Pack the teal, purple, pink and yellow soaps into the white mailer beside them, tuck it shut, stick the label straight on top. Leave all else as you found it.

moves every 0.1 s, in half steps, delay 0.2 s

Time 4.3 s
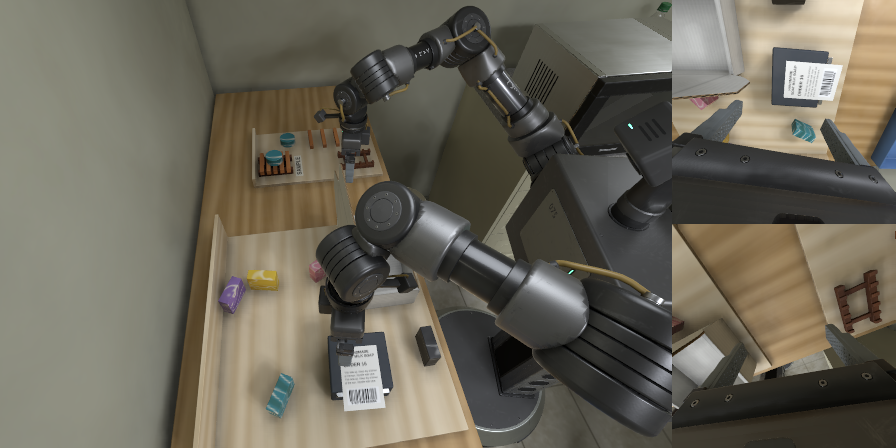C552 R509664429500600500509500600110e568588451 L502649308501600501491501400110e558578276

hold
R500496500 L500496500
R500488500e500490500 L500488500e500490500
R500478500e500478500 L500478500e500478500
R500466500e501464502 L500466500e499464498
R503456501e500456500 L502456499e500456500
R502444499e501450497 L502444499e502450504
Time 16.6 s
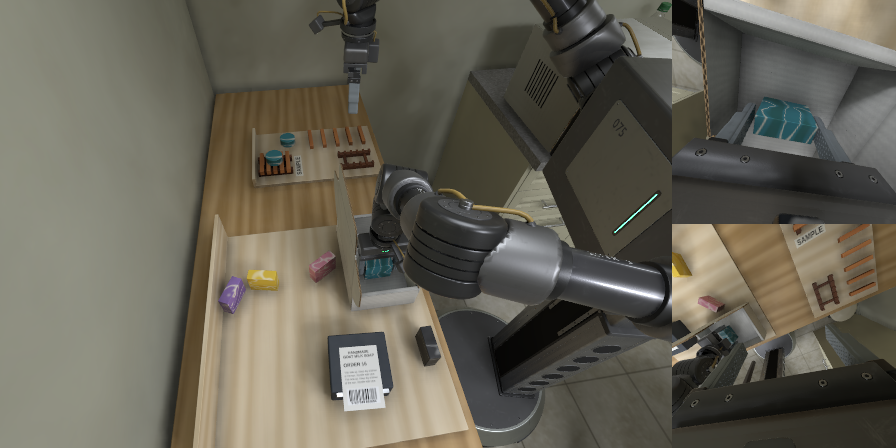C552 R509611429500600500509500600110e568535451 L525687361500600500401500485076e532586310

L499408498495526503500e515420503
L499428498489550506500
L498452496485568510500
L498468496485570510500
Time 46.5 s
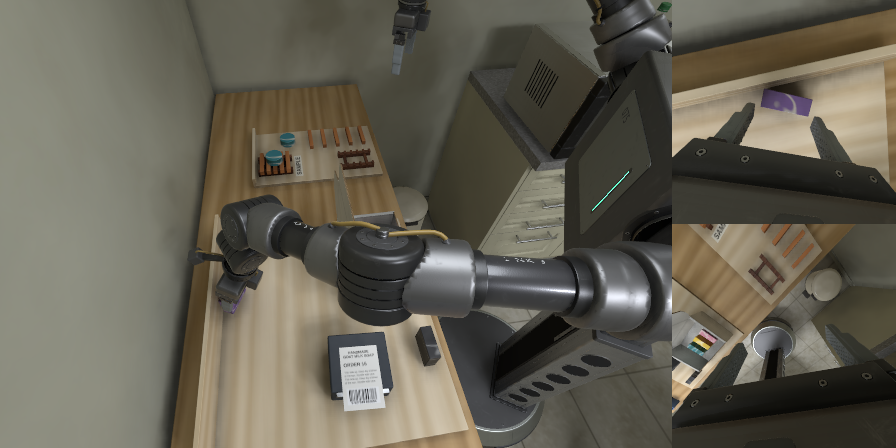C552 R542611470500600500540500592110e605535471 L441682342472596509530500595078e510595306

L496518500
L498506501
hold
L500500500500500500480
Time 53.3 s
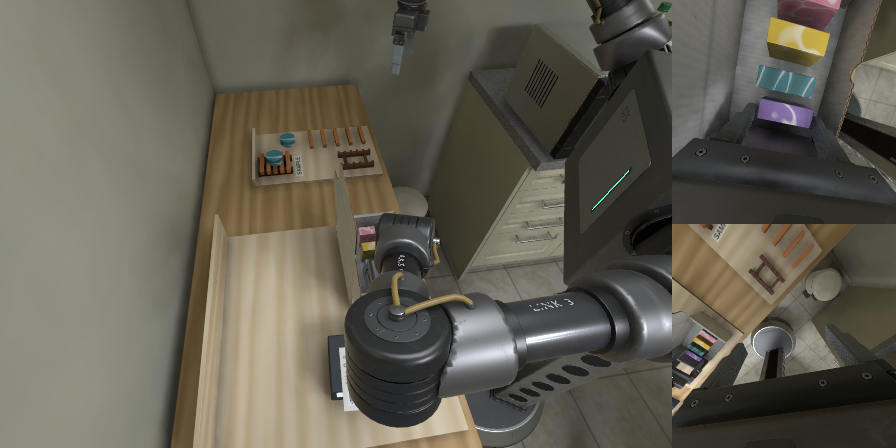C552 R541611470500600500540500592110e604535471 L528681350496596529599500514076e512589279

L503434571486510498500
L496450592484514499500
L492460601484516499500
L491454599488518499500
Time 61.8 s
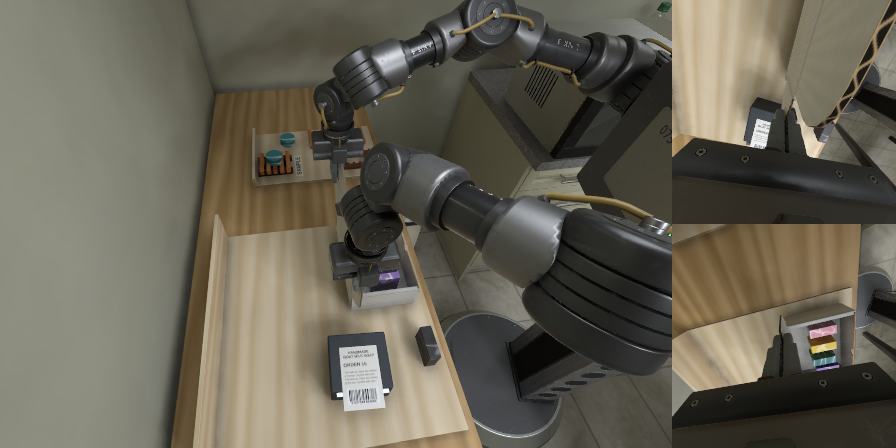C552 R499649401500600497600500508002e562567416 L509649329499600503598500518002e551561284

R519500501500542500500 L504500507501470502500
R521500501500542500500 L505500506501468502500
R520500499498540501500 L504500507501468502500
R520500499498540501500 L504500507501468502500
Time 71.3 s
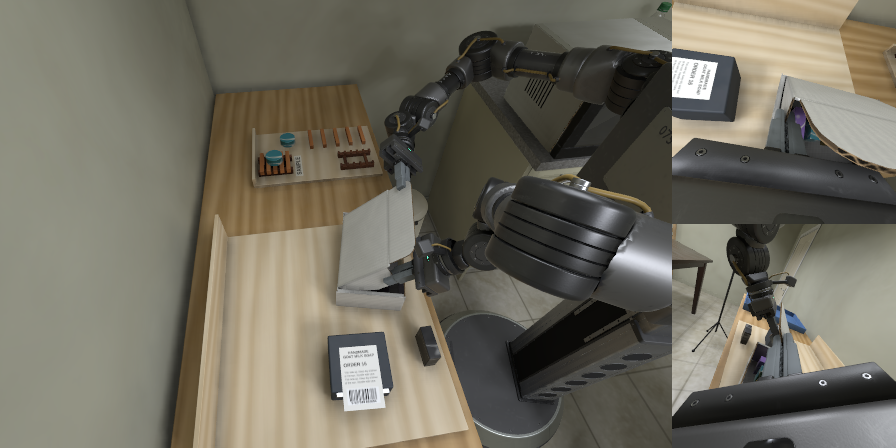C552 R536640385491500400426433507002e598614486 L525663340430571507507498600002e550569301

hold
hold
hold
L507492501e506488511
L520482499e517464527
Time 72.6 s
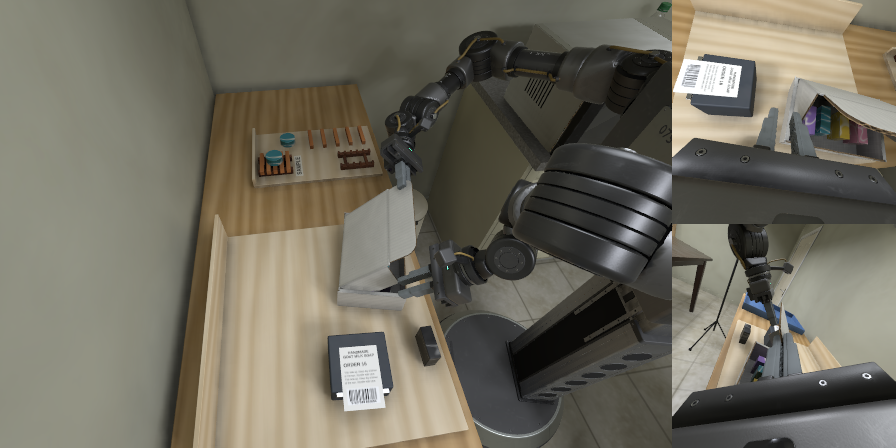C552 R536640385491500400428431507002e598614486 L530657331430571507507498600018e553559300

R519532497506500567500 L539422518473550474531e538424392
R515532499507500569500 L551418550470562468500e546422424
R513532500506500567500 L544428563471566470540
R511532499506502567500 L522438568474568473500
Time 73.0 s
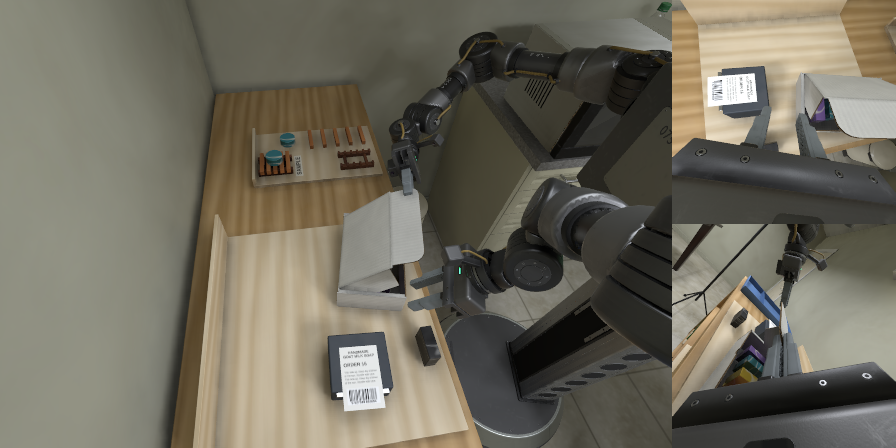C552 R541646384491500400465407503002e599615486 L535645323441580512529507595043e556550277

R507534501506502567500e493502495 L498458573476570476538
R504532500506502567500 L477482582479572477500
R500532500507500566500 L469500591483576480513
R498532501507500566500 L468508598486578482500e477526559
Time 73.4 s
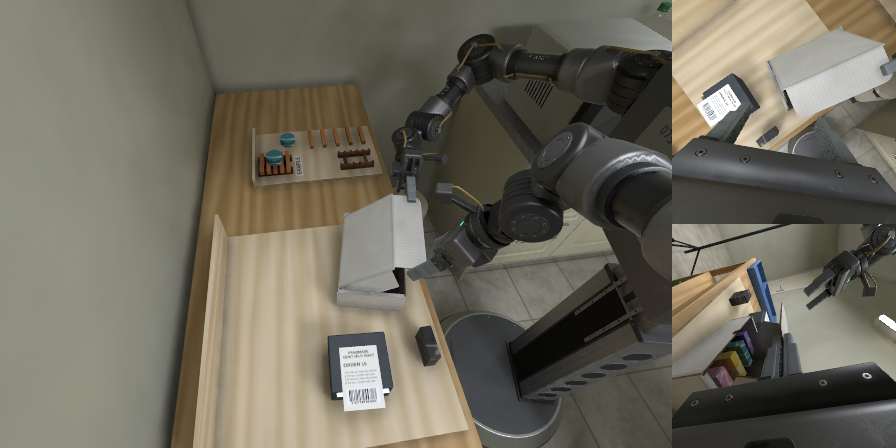C552 R543652384491500400508400500002e598617486 L538634337463591519569514571096e561542269

R496532502506500567500 L475512599490580485500e483522575
R496532500506500567500 L479514597494580488500
R494530501507500566500 L485516583497572490500
R489526501507500566500 L489514560499558494500
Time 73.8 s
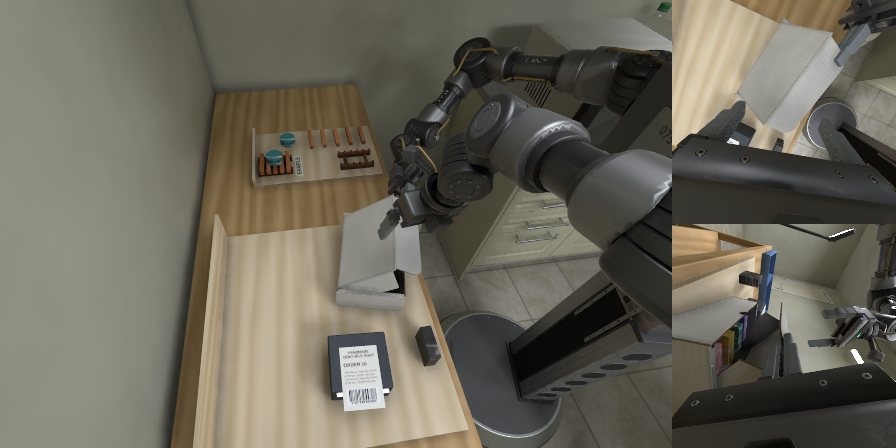C552 R542658384491499400549413496002e596618483 L532636355486596524596508526102e558546280

R491522500505500554500 L495512534500536496500
hold
L499500503500504500500
R499500498501500502500
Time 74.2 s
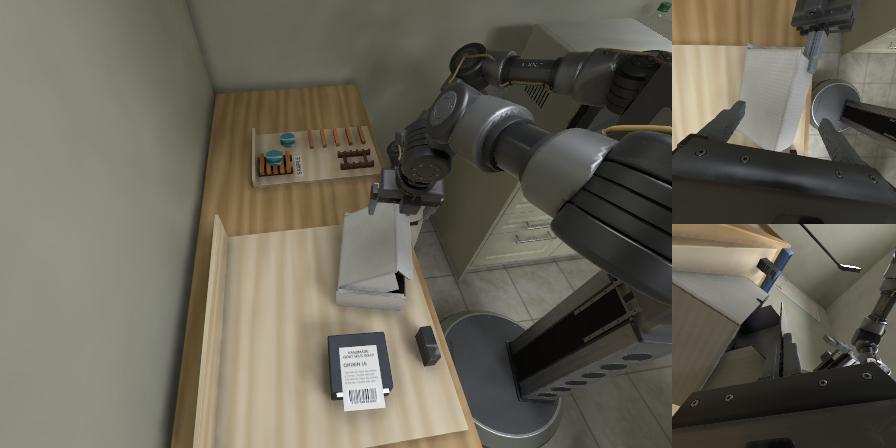C552 R541663385491500400579439493002e594620481 L530638366499597526600503491102e556551292

hold
hold
hold
hold
L500530509500500500506
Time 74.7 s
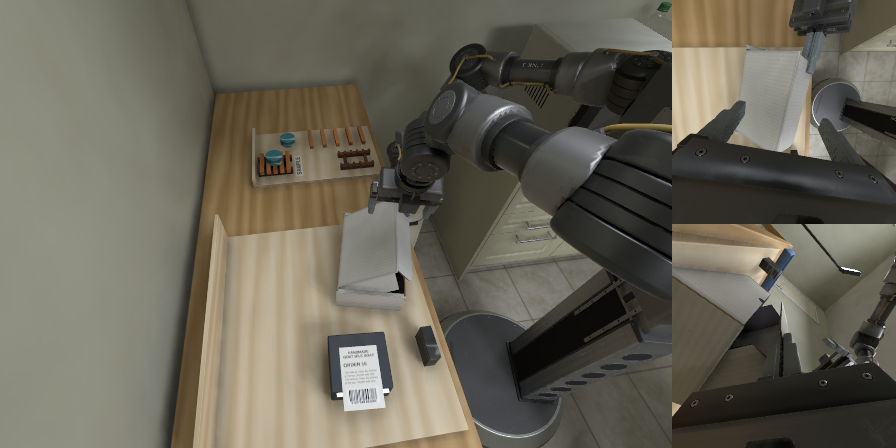C552 R541663385491500400579440493002e593620480 L530638366499597526600504491102e556551293

L499564519
L498592526
R500500500 L496596527
L499588523
L499574521501500502494
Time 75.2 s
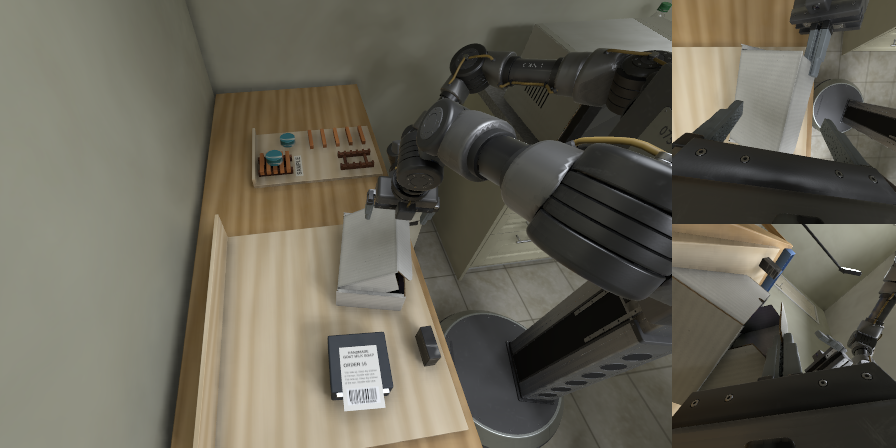C552 R541663385491500400579440493002e593620480 L530646368499597526600503491108e553558296

L500552513
L500534509
hold
R502500499501500502510 L501504502
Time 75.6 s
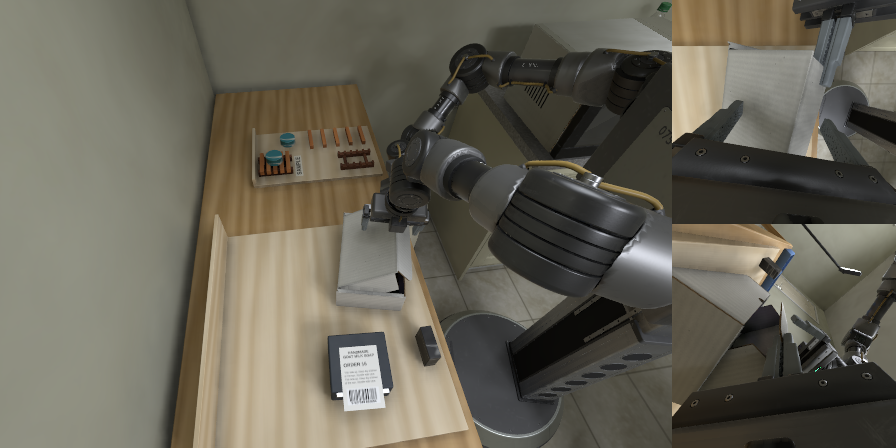C552 R541663385491500400579440493002e593620480 L530663373499597526600504491105e551568302

R502500499501500502509
hold
hold
R499500503
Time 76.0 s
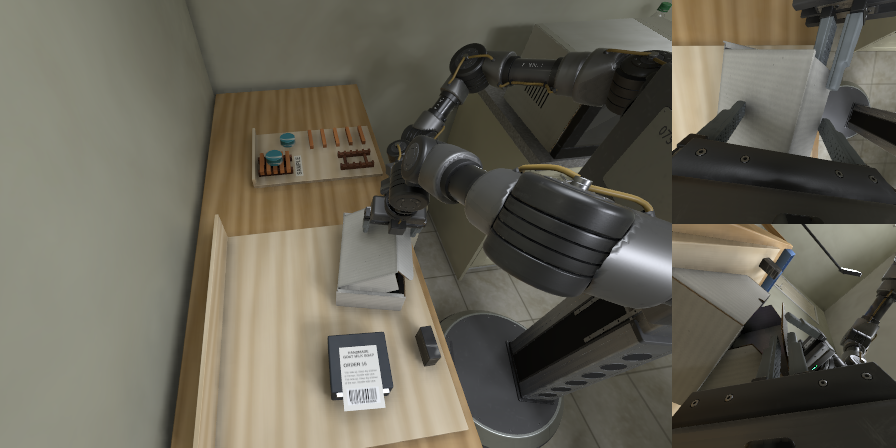C552 R541663385491500400580440493012e593620480 L530665374499597526599504491103e551570303

R499500516
R501500531
R504500550
R499500559503502496500
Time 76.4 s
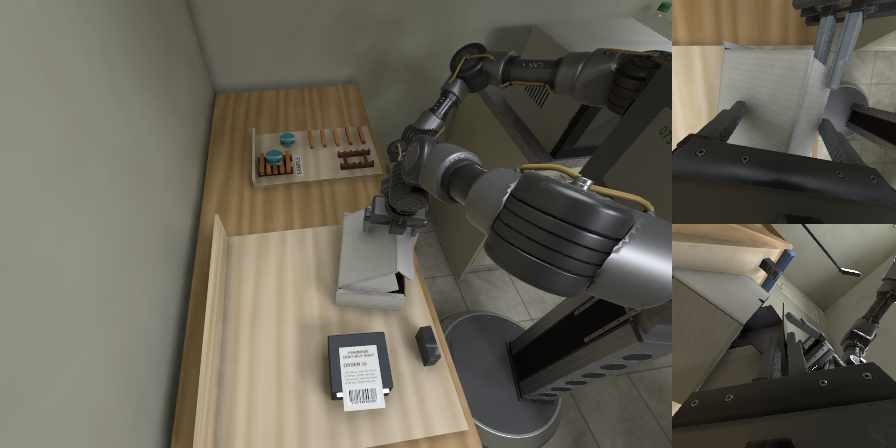C552 R541663385491500400580440493011e594620481 L530665374499597526600504491103e551570303

R468506560516504478500
R430514552531508459503
R399522539543514448500e449434477
R388530527545518447495e436434459
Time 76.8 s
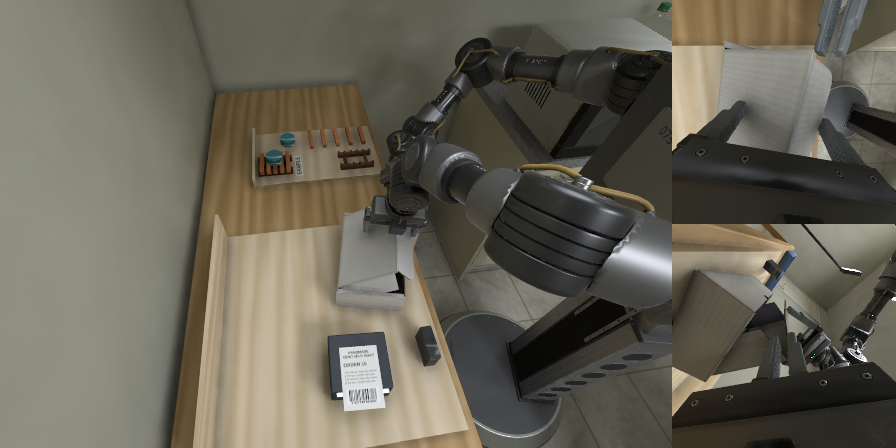C552 R540664396490504401577437490011e598617485 L530665373499597526600504491103e551570302

R382528516547522451500
R381526506546526454486
R384522486548528457500
R392528466547530460500
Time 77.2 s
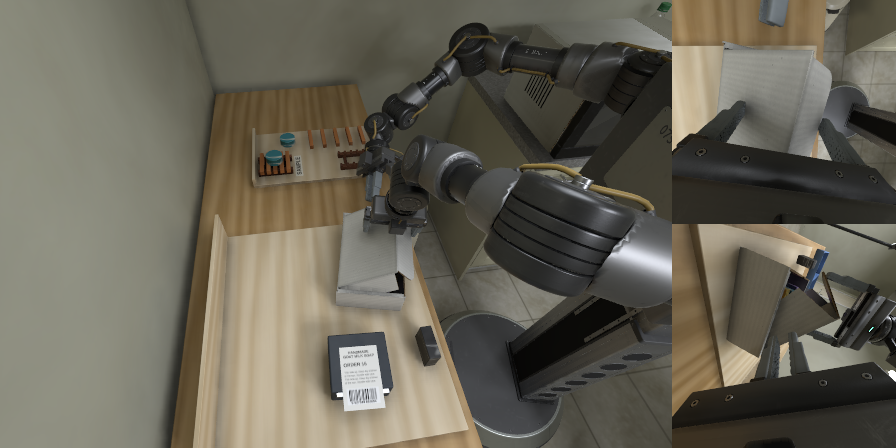C552 R520668402486535407549421463009e586606478 L530665374499597526600504491103e551570303

R414542439547532464500
R442558424545532470500
R476554429534524478500
R501540450523516488500
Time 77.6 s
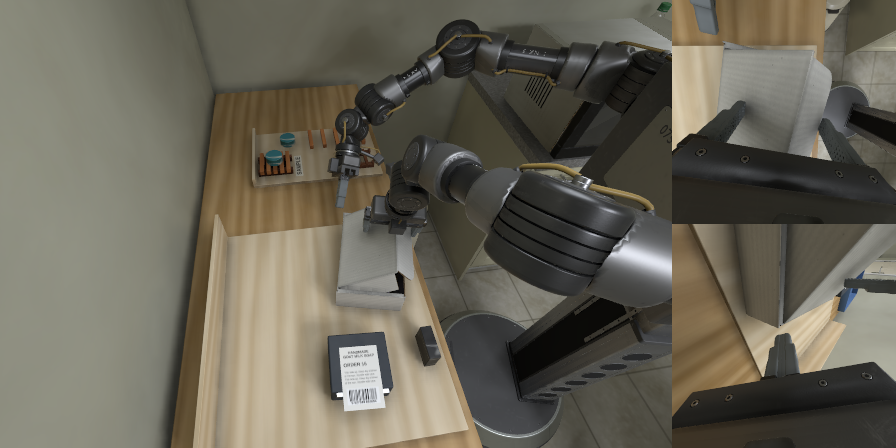C552 R499674397484564425518427434000e571598459 L530665374499597526600504491103e551570303

R517522473
R523508488
R517502498
hold
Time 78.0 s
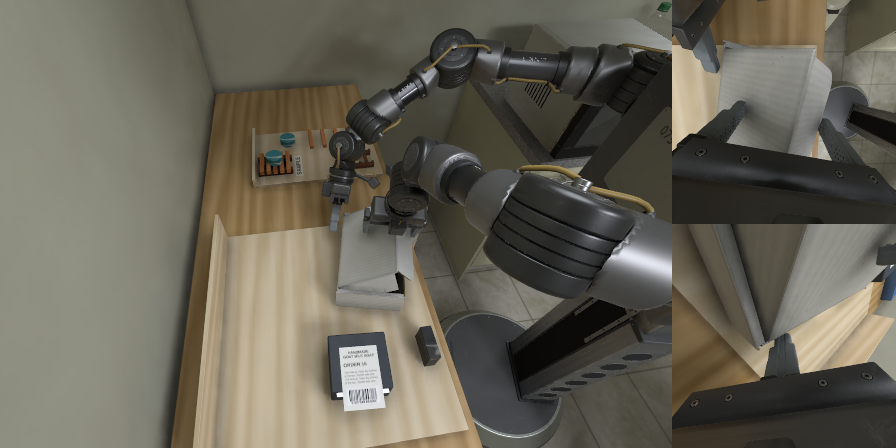C552 R496682387483578439502439421000e565597446 L530665373499597526600504491103e551570303

R502500499
hold
hold
hold
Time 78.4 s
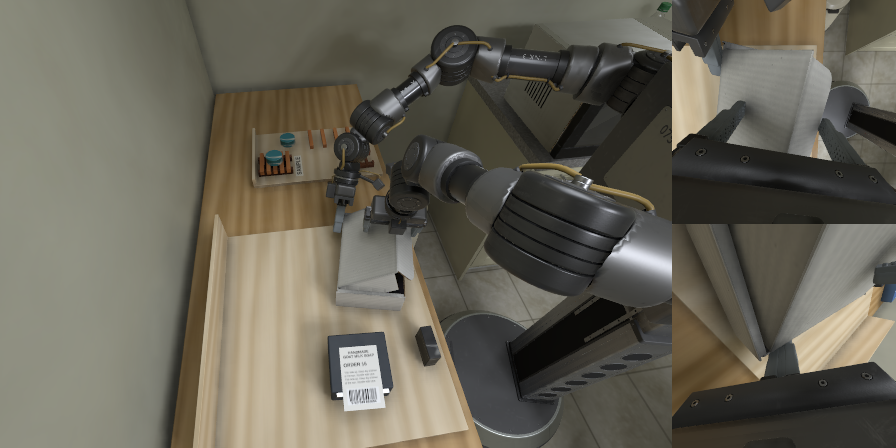C552 R499682386483578440502439421000e566596448 L530665374499597526600504491103e551570303

hold
R500504500
hold
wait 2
L493506499501500506489
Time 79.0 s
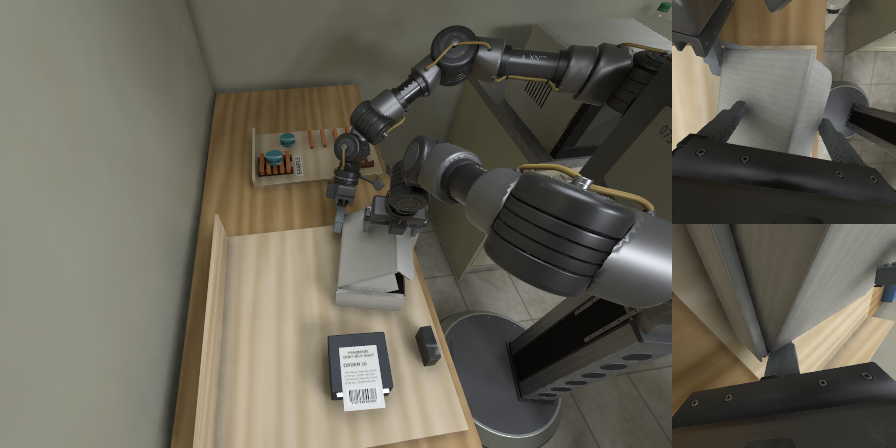C552 R499682386483578440502439421000e566597448 L530665374499597526600504491103e551570303

L488510499502500512482
L488512499502500517500
L491510500502500517477
L494510501501500515500
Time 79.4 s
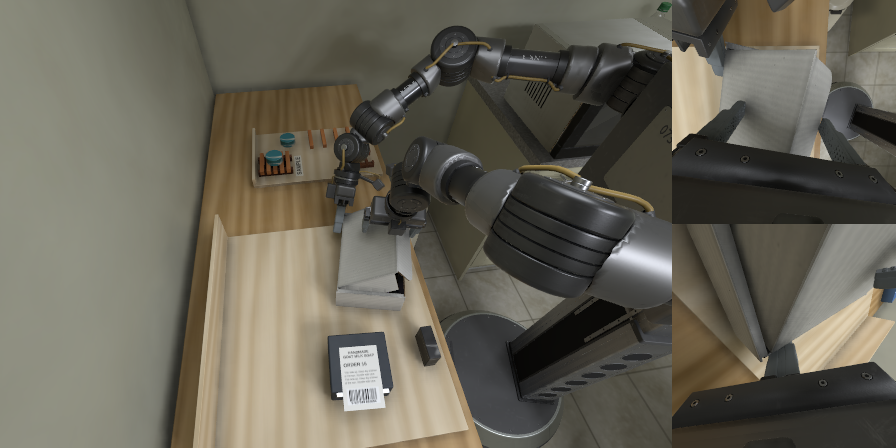C552 R499683386483578440502439421000e566597448 L529665374496596527599507491103e550570302

L496510502500500513492
L496510500500500513500
L500512500501502511500
L500512500500502509500
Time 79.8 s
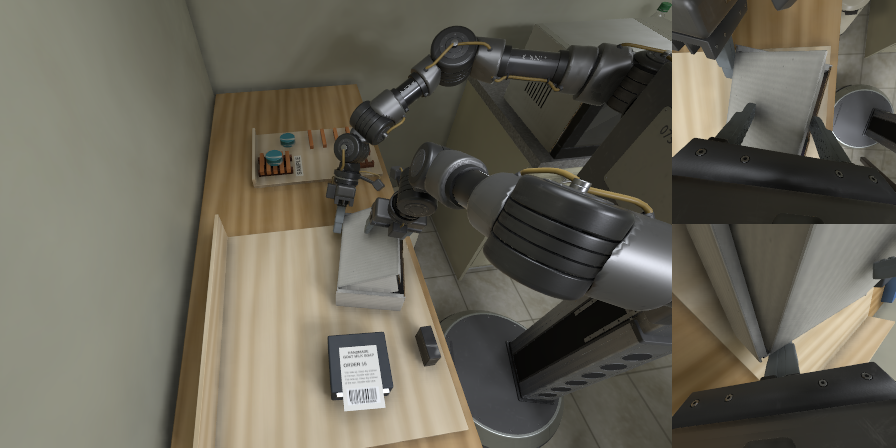C552 R499683386483578440502439421000e566597448 L527667374485595528598518491075e550570302

L500512500501500506500
L500510500500500504500
hold
hold
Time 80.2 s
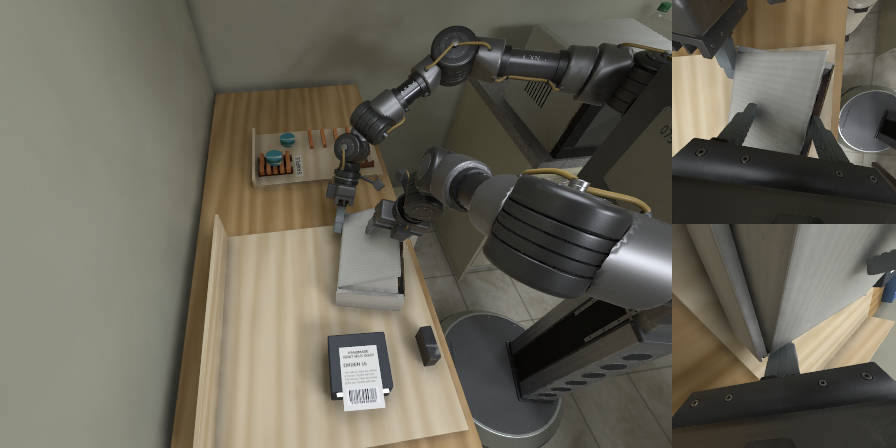C552 R499683386483578440502439421000e566597448 L528669374479594528597524491074e550570302

hold
L498500501500500500500
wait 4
L500506500501500497500
L503510501499500494506
L507514501498500483500
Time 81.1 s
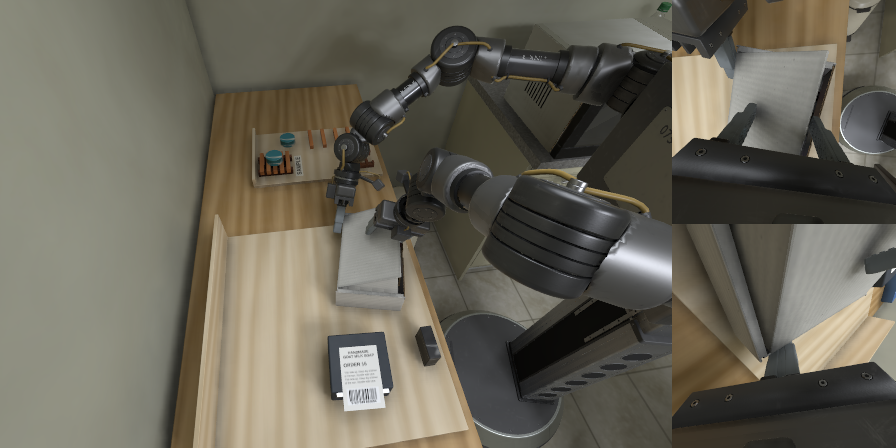C552 R499683386483578440502439421000e566597448 L528669374478593528596525491074e550571302

L509516500497500477500
L512518501498500470497
L509518500498500465500
L509518500497500463500
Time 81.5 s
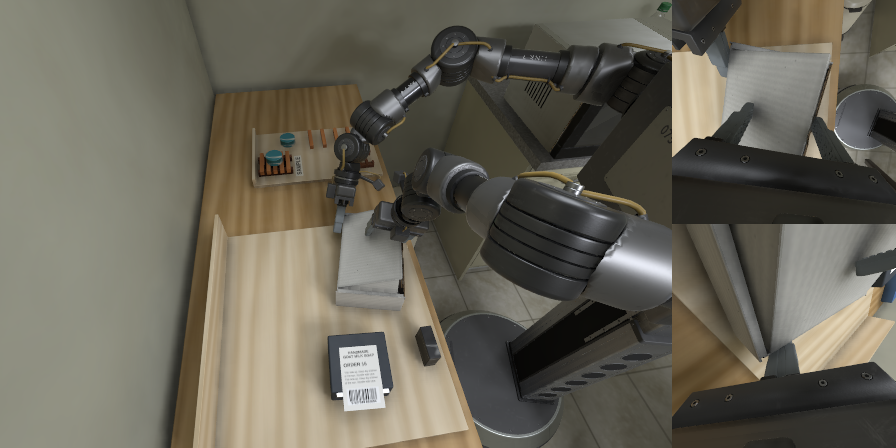C552 R499682386483578440502439421000e566597448 L529670374485595527598518491082e550572303

L507516501498502465500
L504518500498502470500
L504514500499500476500
L503510501499500485500
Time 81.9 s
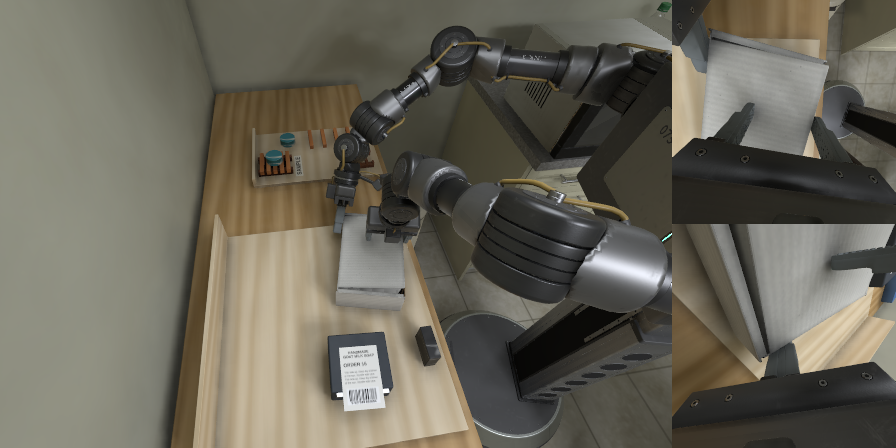C552 R499683386483578440502439421000e566597448 L530673373506596526599496491079e549577304

hold
hold
L504504500499500498500
hold
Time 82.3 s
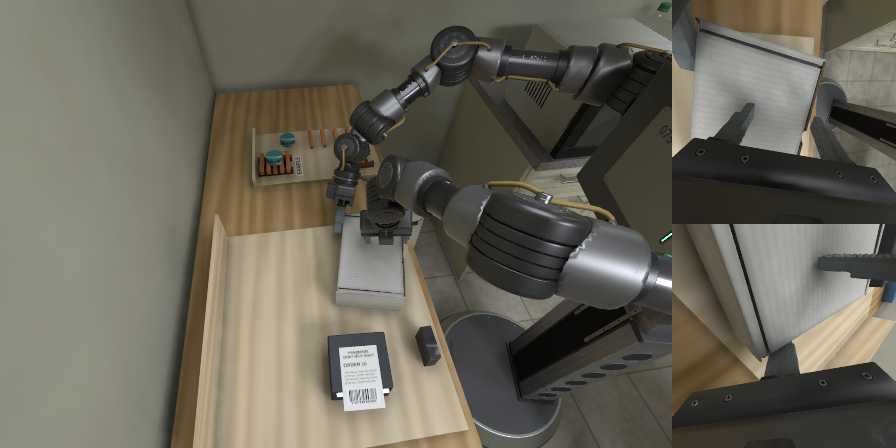C552 R499683386483578440502439421000e566597448 L530674373516595525599486491079e550580307

R496492500 L503496501
R487478500 L503484501
R476460501 L503464501
R470448502 L502442499
R481438512 L499444476501494497500
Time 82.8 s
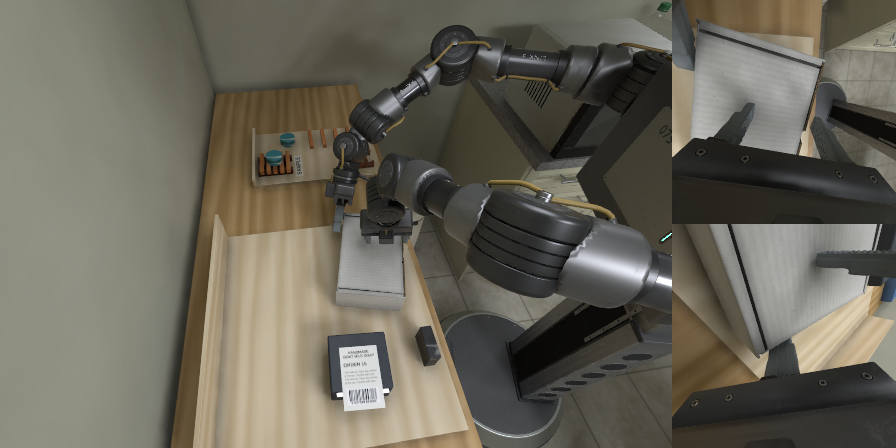C552 R498681386483578440502439421000e565596448 L530673374517595525598485491079e550579307

R508434528498500501500 L492464437505482493500
R542440546497500499500 L483492398507468487493
R568454552497500499500 L480508384510454481500
R583462551 L481514381511446478481
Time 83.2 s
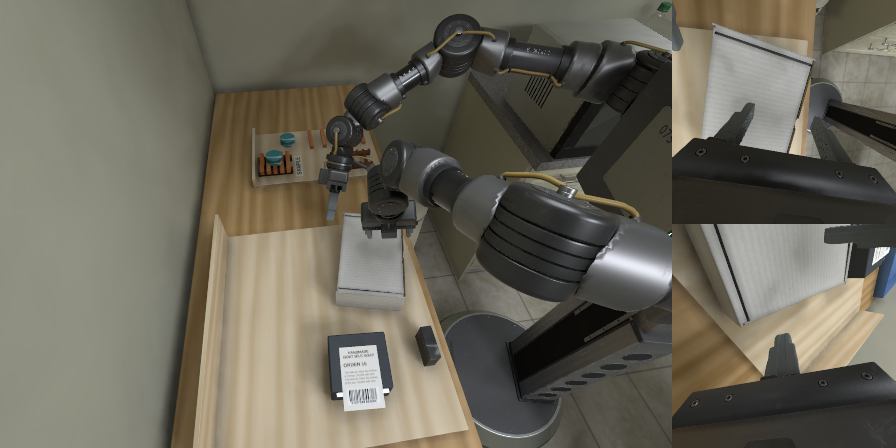C552 R495672388483578439502439421000e566589449 L530665371517595525598484493079e549573300

R589458548 L482516383512442476500
R590454543e564450579 L482508383512442476489
R594458541502498499500e565458572 L480498384512442476500
R579472535e555474557 L477492379511442474488
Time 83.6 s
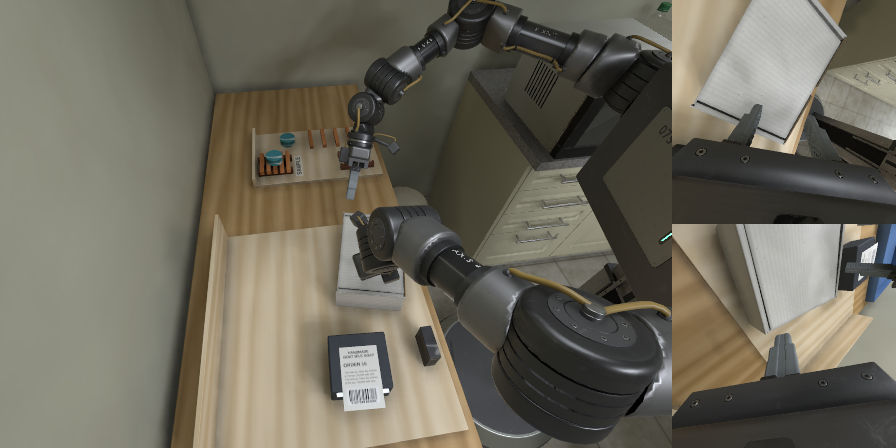C552 R509662399482577439501438422000e576581466 L525666346519590539592470526060e547579271

R544486520502500499500e534490534 L477488379511442474500
R513498507502500499500e510500511 L477494379511442474495
L474498381511444474500
L473502379511444474500
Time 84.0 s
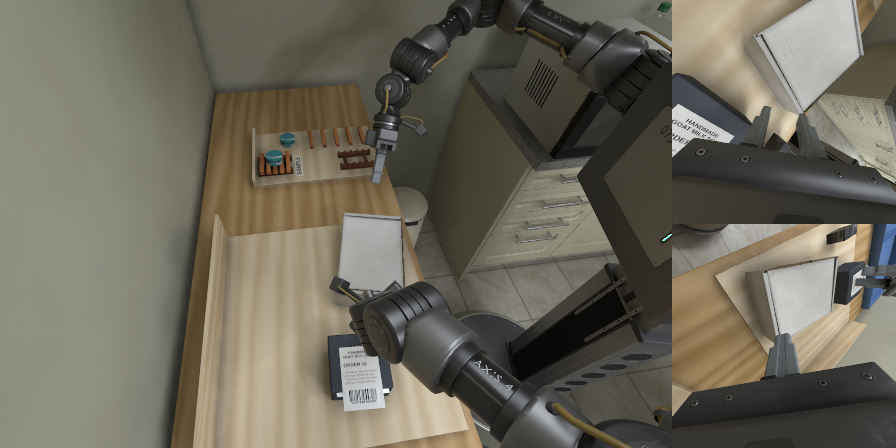C552 R524655405482577439502438421000e587575478 L521665324516584552569453555037e554585245

L476506381511446474500
L476510381514446475500
L475514384516446474500e555528437
L475520400515450476500e544524450
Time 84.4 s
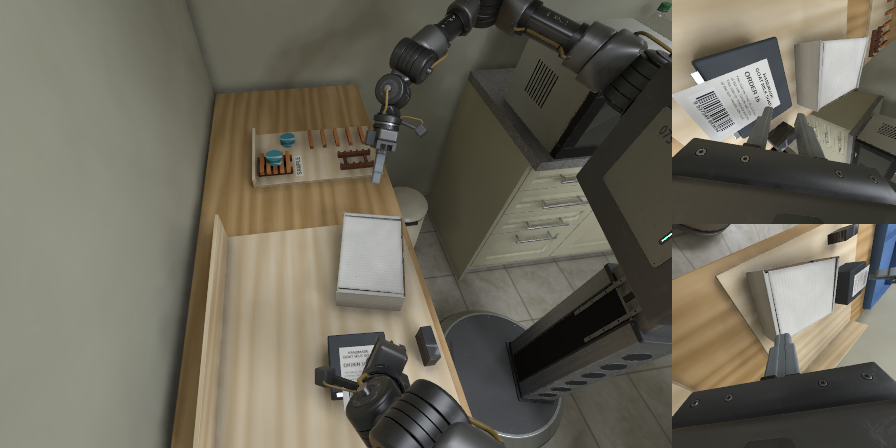C552 R523656405483578440502439421000e587575477 L516665300508577563535439571032e564590226

L477524426512458480500e532524467
L485522458507472487500e520520483
Le507516492
R501500502
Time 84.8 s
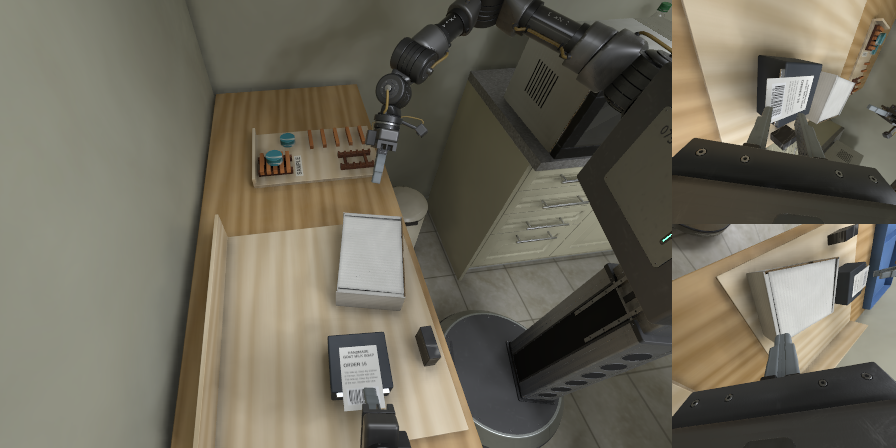C552 R524656405483578440502439421000e587575477 L512669280497570571500429570032e573595216

hold
hold
hold
hold
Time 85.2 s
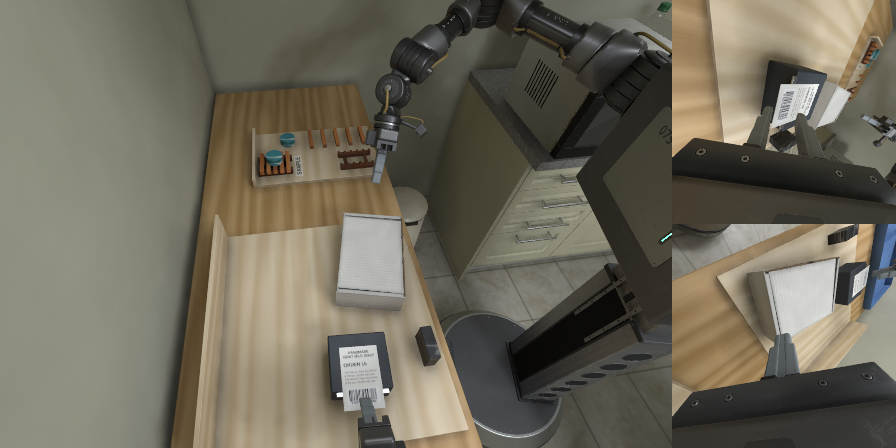C552 R524656405483578440502439421000e587575477 L511670279495570572495428569032e574597215

L501512511
L501524524
L501532531
L498528530
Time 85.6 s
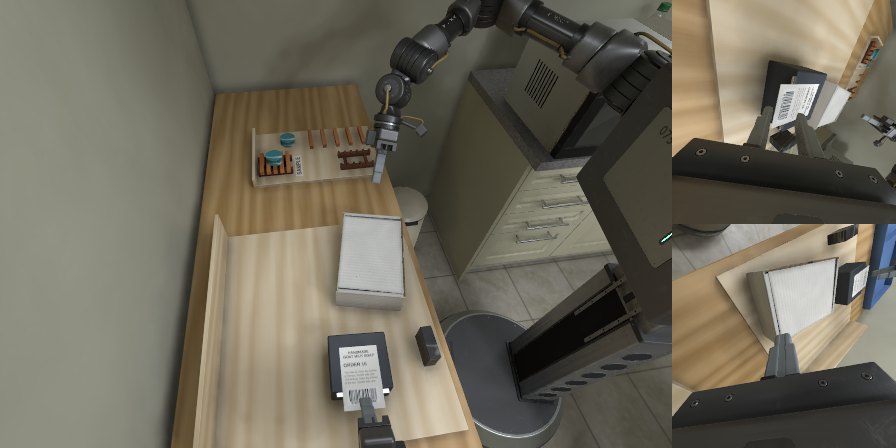C552 R524656405483578440502439421000e587575477 L511671279495570572495428569032e574598215

L499522523
L499512516500500500497
L500500509
L499488507500500500492
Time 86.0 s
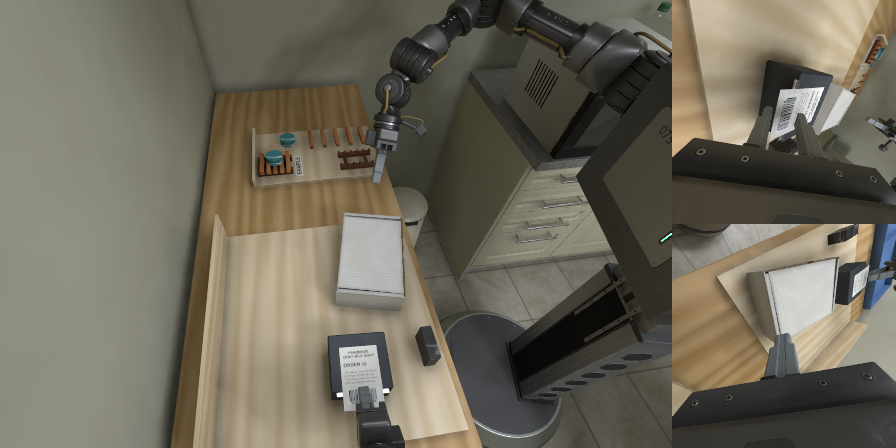C552 R524656405483578440502439421000e587575477 L511676285495570572495428569032e572601218

L500480509
L500478513
hold
hold
